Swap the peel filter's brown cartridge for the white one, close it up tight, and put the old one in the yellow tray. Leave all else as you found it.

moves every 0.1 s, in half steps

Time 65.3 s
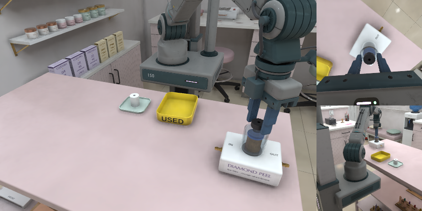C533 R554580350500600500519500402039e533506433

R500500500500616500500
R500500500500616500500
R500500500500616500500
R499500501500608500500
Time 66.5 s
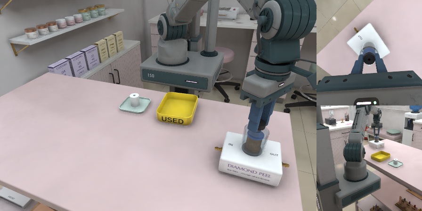C533 R554580350500600500418500442029e539506434

R500498500500492500500
R500498500500454500500
R500498500500412500500
R500498500500388500500
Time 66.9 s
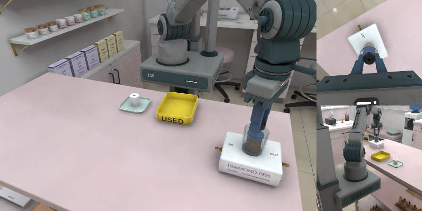C533 R554580350500600500440500420029e537506434

R500498500500384500500
R500498500500384500500
R501498501500384500500
R501498501500384500500
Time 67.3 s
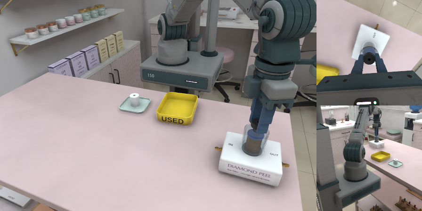C533 R554580350500600500518500402029e533506433

R501498501500384500500e471500491
R501498501500384500500
R500498500501384499500
R500498500501384499500
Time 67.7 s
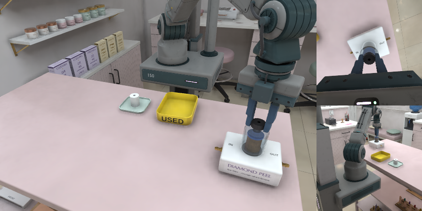C533 R554580350500600500584500446029e527506431

R499498501500384500500
R499498501500384500500
R500498503500384500500
R500498503500384500500
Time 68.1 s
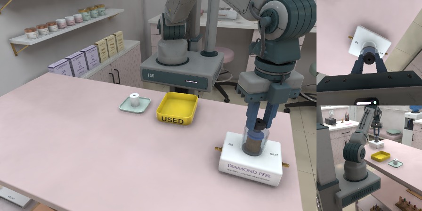C533 R554580350500600500597500525029e523506430

R499498501500384500500
R499498501500384500500
R499498501500384500500
R500498500500384500500
